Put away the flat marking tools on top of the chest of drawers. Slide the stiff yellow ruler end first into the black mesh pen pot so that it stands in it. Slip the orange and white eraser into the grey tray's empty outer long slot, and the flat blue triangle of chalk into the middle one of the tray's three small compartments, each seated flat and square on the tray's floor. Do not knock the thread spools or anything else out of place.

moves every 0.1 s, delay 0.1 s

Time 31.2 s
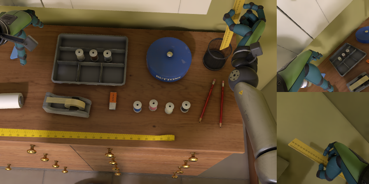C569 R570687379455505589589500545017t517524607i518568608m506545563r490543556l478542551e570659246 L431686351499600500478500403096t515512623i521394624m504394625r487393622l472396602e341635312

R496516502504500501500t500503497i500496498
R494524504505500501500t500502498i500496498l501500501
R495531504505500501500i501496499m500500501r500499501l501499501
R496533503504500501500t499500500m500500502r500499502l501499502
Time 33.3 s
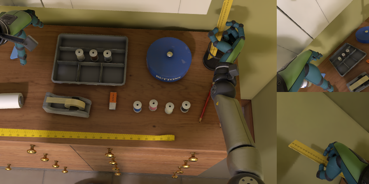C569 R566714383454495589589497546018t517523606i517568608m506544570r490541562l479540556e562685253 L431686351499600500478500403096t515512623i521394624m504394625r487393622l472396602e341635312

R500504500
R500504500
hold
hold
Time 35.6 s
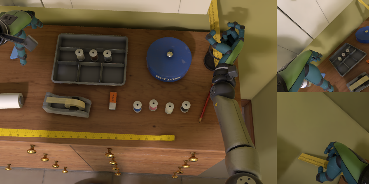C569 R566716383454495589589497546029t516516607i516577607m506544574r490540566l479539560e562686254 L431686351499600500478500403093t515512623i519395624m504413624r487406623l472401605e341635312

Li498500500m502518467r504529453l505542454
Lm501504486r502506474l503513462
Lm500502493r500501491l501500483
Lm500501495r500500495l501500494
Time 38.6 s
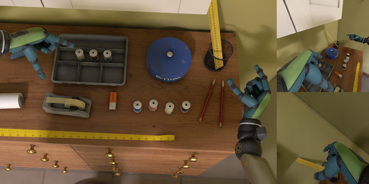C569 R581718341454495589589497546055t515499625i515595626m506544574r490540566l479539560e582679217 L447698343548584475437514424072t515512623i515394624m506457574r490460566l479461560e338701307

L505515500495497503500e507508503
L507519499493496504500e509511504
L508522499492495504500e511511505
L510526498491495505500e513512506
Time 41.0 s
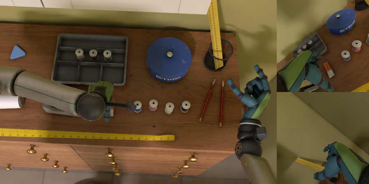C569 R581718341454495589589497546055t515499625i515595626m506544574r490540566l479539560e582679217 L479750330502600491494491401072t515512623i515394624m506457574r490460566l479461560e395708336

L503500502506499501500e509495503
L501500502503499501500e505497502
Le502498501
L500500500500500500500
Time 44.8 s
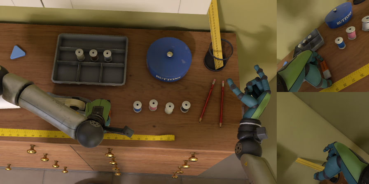C569 R581718341454495589589497546055t515499625i515595626m506544574r490540566l479539560e582679217 L476760320500600501494501400050t515498624i515409626m506456574r490459566l479461559e399712334

Li500499499
hold
hold
hold
hold
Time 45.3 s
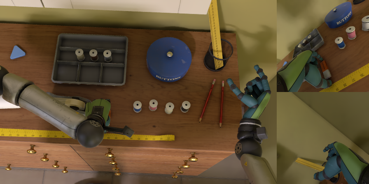C569 R581718341454495589589497546055t515499625i515595626m506544574r490540566l479539560e582679217 L476760320500600501494501400051t515498624i515408625m506456574r490459566l479461559e399712334

L500501500
Lt500496500i500505500
Lt500491500i500511500
Lt500488500i500508500
Lt500494500i500507500
L500502500t500495500i500505500
Lt500498500i500503500
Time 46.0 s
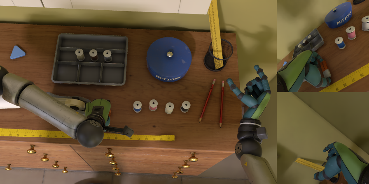C569 R581718341454495589589497546055t515499625i515595626m506544574r490540566l479539560e582679217 L476760320500600501494501400040t515492624i515417625m506456574r490459566l479461559e399712334

Lt501493500i501507500m500500499r500500498l500499499
Lt501488500i501511500m500500497r500500497l501500497
Lt501487500i501512500l501499497
Lt501487499i501512499m500500497r500500497
Lm500500497r500500497l501500498
Li501512499m500500497l500500498
Lm500500497r500500497l500500498
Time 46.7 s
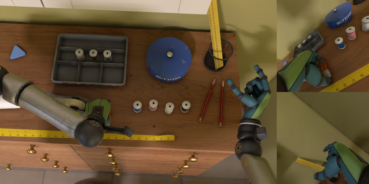C569 R581718341454495589589497546055t515499625i515595626m506544574r490540566l479539560e582679217 L476760320500600501494501400038t515490624i515418625m506456570r490459562l479460556e399712334

hold
L500501500m500500497r500500497l500499498
L500498500
L500491502m500500497r499499498l500499498
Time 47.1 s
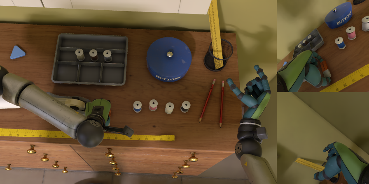C569 R581718341454495589589497546055t515499625i515595626m506544574r490540566l479539560e582679217 L476760320500600501494501400038t515490624i515418625m506456566r491460559l479460553e399712334

L500482506
L499476514500502500500
L499475522500506500500m500499499r500499499l500499499
L499480525500511500500
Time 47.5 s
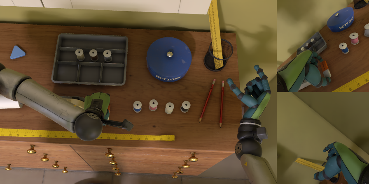C569 R581718341454495589589497546055t515499625i515595626m506544574r490540566l479539560e582679217 L476752325499600501492501400038t515490624i515418625m506456564r490459557l478459552e398709336

L499487524500514500500e476477508
L499491524500516499500r500499499e473477506
L499493524500518499500
L499494523500518499500
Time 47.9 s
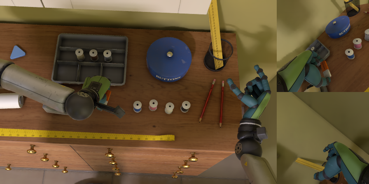C569 R581718341454495589589497546055t515499625i515595626m506544574r490540566l479539560e582679217 L475746335500600501470500404038t515490624i515418625m506455563r490458556l478458551e388699339

L499494523501517499500
L499495524501517500500
L499495525500518500500
L499496525500518499500
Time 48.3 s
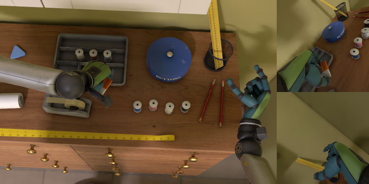C569 R581718341454495589589497546055t515499625i515595626m506544574r490540566l479539560e582679217 L475744345500600501446501416038t515490624i515418625m506455563r490457556l478458551e377693339

L499496524500517499500
L499497524500518499500
L499498524500518499500e490487499
L499498525500517500500
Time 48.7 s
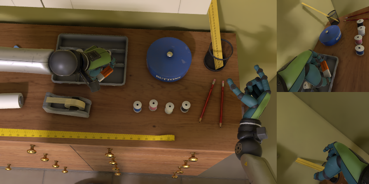C569 R581718341454495589589497546055t515499625i515595626m506544574r490540566l479539560e582679217 L474743356500600500426501433038t515490624i515418625m506455563r490457556l478458551e370688338

L499498525501517500500
L499500524501518499500
L499500524500518499500
L499500526500518500500
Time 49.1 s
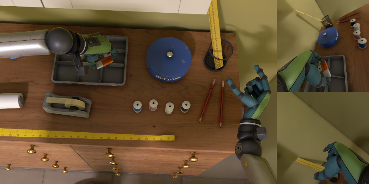C569 R581718341454495589589497546055t515499625i515595626m506544574r490540566l479539560e582679217 L473743367501600500411501455038t515490624i515418625m506455563r490457556l478458551e369684338

L499501525501517500500
L499502524501517499500
L500503524500518499500
L499505525500518500500
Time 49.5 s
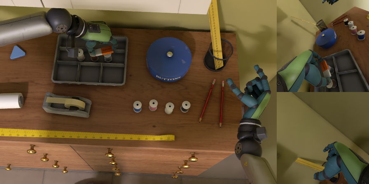C569 R581718341454495589589497546055t515499625i515595626m506544574r490540566l479539560e582679217 L473743378501600500402501479038t515490624i515418625m506455563r490457556l478458551e372684339

L500507525501517500500
L500511523501513500500e521506505
L500514521501509500500
L499511515
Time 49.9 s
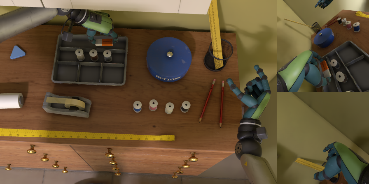C569 R581718341454496589589497546055t515499625i515595626m506544574r490540566l479539560e582679217 L473747388501600500400501501038t515490624i515418625m506455563r490457556l478458551e380687342

L499507507
hold
hold
L500500500500501500500
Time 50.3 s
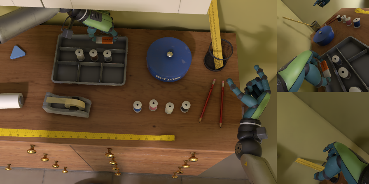C569 R581718341454495589589497546055t515499625i515595626m506544574r490540566l479539560e582679217 L472750391501600500400501503038t515490624i515418625m506455563r490457556l478458551e384689342

hold
hold
L500501500
L499502500
L497503500500501500500
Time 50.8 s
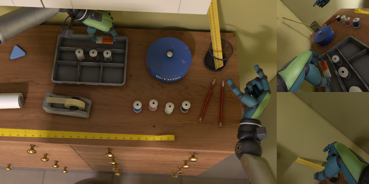C569 R581718341454495589589497546055t515499625i515595626m506544574r490540566l479539560e582679217 L472750391501600500400501504038t515490624i515418625m506455563r490457556l478458551e384689342

L498505500
L499506500
L500506499
L500505500
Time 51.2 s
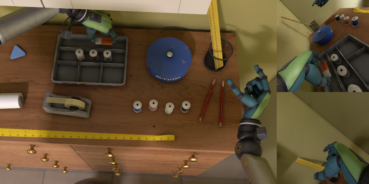C569 R581718341454495589589497546055t515499625i515595626m506544574r490540566l479539560e582679217 L472752391501600500400501505038t515490624i515418625m506455563r490457556l478458551e384690342

L500505500
L500506500
L500506500
L500506500
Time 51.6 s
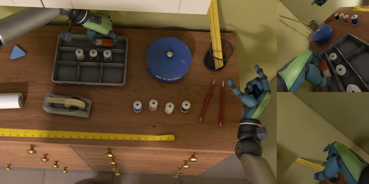C569 R581718341454495589589497546055t515499625i515595626m506544574r490540566l479539560e582679217 L472754391501600500400501505038t515490624i515418625m506455563r490457556l478458551e385691342

L500505500
L500506500t499488499
L501506500
L501505500
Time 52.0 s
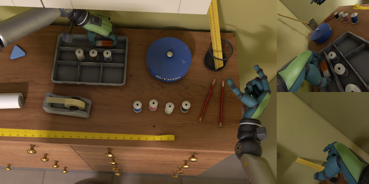C569 R581718341454495589589497546055t515499625i515595626m506544574r490540566l479539560e582679217 L472757391501600500400501505038t515490624i515418625m506455563r490457556l478458551e385692341

L500505501
L499506500
L499506500
L500505500t502488499
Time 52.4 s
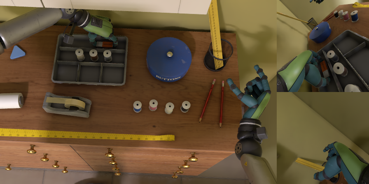C569 R581718341454495589589497546055t515499625i515595626m506544574r490540566l479539560e582679217 L472759391501600500400501505038t514490624i515418625m506455563r490457556l478458551e386693341

L500500500
hold
hold
hold
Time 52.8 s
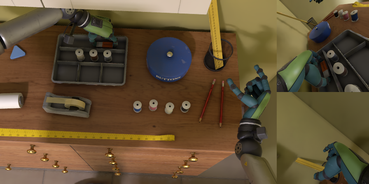C569 R581718341454496589589497546055t515499625i515595626m506544574r490540566l479539560e582679217 L472759391501600500400501505038t515490624i515418625m506455563r490457556l478458551e386693341

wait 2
Lt500494500i500506500
Lt499500500i500501500
Lt500501500i500499500
Lt500502500i500499500
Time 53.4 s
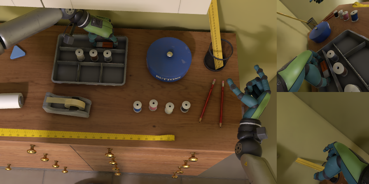C569 R581718341454495589589497546055t515499625i515595626m506544574r490540566l479539560e582679217 L472759391501600500400501505040t515491624i515417625m506455563r490457556l478458551e386694341

Lt500502500i500498500
Lt500503500i500497500
Lt500505500i500495500m500501504r500500503l500501503
Lt500503500m500500506r500501504
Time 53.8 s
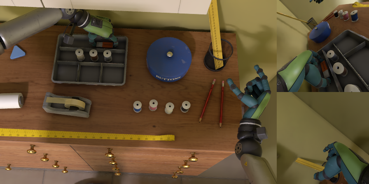C569 R581718341454495589589497546055t515499625i515595626m506544574r490540566l479539560e582679217 L472759391501600500400501505044t515494624i515414625m506455563r490457556l478458551e386694341

Lt500501500i500498500m500500506r500502507l501502506
Lt500499500m500500506l500501503
Lm500501505r500500503l500500503
Lr500500502l500500502
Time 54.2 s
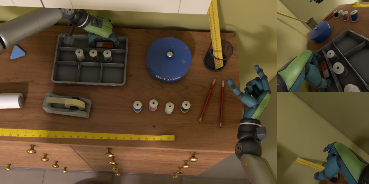C569 R581718341454495589589497546055t515499625i515595626m506544574r490540566l479539560e582679217 L472759391501600500400501505047t515496624i515411625m506456571r490459563l478460556e386694341

Lm500500502r500500502
hold
Lr500500502l501500501
L500499500
L500498500
L500494500l500501501
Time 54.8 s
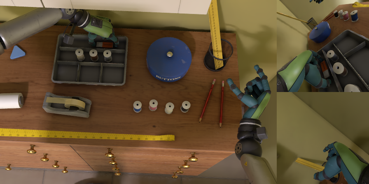C569 R581718341454495589589497546055t515499625i515595626m506544574r490540566l479539560e582679217 L472759391501600500400501505047t515495624i515411625m506456574r490459566l479460559e386693341

L500488500
L498481500500499500500t500498500i500501500
L496476499500498500500
L489475499500494500500i500502500
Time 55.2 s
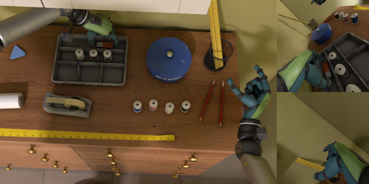C569 R581718341454495589589497546055t515499625i515595626m506544574r490540566l479539560e582679217 L471754391501600500400501505046t515495624i515411625m506456574r490459566l479461560e384691341

L479477498500490500500t500494500i500507500m500500499r500500499l500500499
L470482497499487500500t500497500i500503500m500500501l501500500
L464488496499485500500t500495500i500504500m500500499
L462493496500484500500t500501500i500499500m500500501
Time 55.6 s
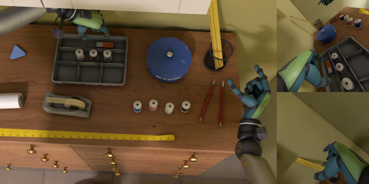C569 R581718341454495589589497546055t515499625i515595626m506544574r490540566l479539560e582679217 L463745390501600500400501491039t515491624i515417625m506456574r490459566l479461559e373686339

L460496496500484500500e461485483
L459498496499483500500i500498500
L459498497499483500500
L459500497500484500500
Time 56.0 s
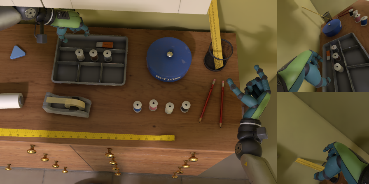C569 R581718341454495589589497546055t515499625i515595626m506544574r490540566l479539560e582679217 L446742388501600501406501467040t515491624i515416625m506456575r490459566l479461560e356680332

L460501496500484500500m500500499
L460502496499484500500
L460503497499484500500
L460504497500484500500
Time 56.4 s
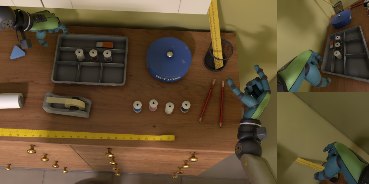C569 R581718341454495589589497546055t515499625i515595626m506544574r490540566l479539560e582679217 L428742386501600501417501445041t515492624i515415625m506456574r490459566l479461560e343675322

L459505496500484501500
L460506496500484501500
L460507497500484500500
L460509497499484500500
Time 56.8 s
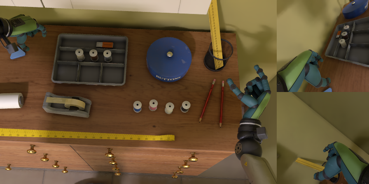C569 R581718341454495589589497546055t515499625i515595626m506544574r490540566l479539560e582679217 L411744384501600501433501426041t515492624i515415625m506456574r490459566l479461560e334670313

L461511496499485500500
L464514497500488500500
L469517498500491500500
L479516499
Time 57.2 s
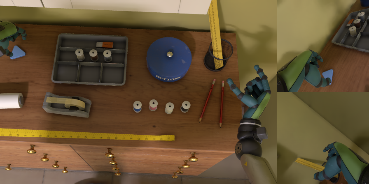C569 R581718341454495589589497546055t515499625i515595626m506544574r490540566l479539560e582679217 L394749383501600501450501413041t515492624i515415625m506456574r490459566l479461560e328665305

L489510499
L495505499500499501500
hold
L501500500500500500500
